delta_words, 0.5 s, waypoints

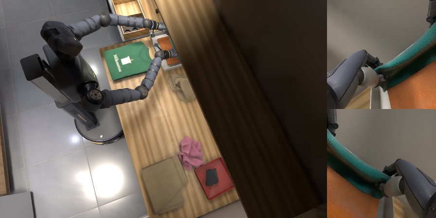R 214 1294 896, 44 86 25, 75 -50 43, 1, tips 20 42 123, 21 60 126, 5 57 125, -12 48 119, -27 53 109. L 149 1292 1080, 50 86 8, -85 51 -15, 1, tips 19 -42 123, 21 -60 126, 3 -56 125, -13 -51 122, -27 -53 109. Base. Camera 2136, 7 95 32, 100 -7 0

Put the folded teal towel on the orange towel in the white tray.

R left 31 down 28 near 13 tipnear 2 tipleft 5 close 1t502535479i498473488m500488494r500500500l500499500 L left 31 down 28 near 13 tipnear 1 tipleft 5 close 1t498483493i499515495m501506498r500500500l500501500 B500500500
